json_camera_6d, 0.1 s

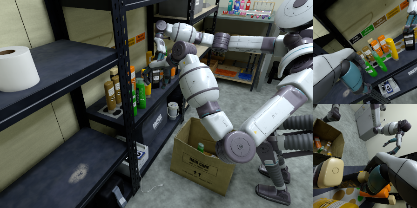R -6 -287 1426, -39 83 40, 30 53 -79, 30, tips 21 32 153, 30 83 155, 6 83 154. L 0 -108 1055, -13 78 61, 88 38 -30, 60, tips 21 -17 153, 30 -98 154, 6 -98 154. Base. Camera 1339, 0 -83 -55
{"right": {"position": [-0.006, -0.287, 1.426], "rotation": [0.868, 0.191, 0.458, 0.304, 0.526, -0.795], "gripper": 0.030, "thumb": [0.021, 0.032, 0.153], "index": [0.030, 0.083, 0.155], "middle": [0.006, 0.083, 0.154]}, "left": {"position": [0.000, -0.108, 1.055], "rotation": [0.465, -0.494, 0.735, 0.875, 0.380, -0.299], "gripper": 0.060, "thumb": [0.021, -0.017, 0.153], "index": [0.030, -0.098, 0.154], "middle": [0.006, -0.098, 0.154]}, "base": [0.000, 0.000, 0.000]}

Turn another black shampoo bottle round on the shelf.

{"right": {"position": [-0.006, -0.298, 1.418], "rotation": [0.877, 0.223, 0.427, 0.253, 0.540, -0.802], "gripper": 0.016, "thumb": [0.025, 0.067, 0.142], "index": [0.030, 0.059, 0.147], "middle": [0.007, 0.072, 0.150]}, "left": {"position": [0.000, -0.109, 1.055], "rotation": [0.465, -0.494, 0.735, 0.875, 0.381, -0.298], "gripper": 0.060, "thumb": [0.021, -0.017, 0.153], "index": [0.030, -0.098, 0.154], "middle": [0.006, -0.098, 0.154]}, "base": [0.000, 0.000, 0.000]}
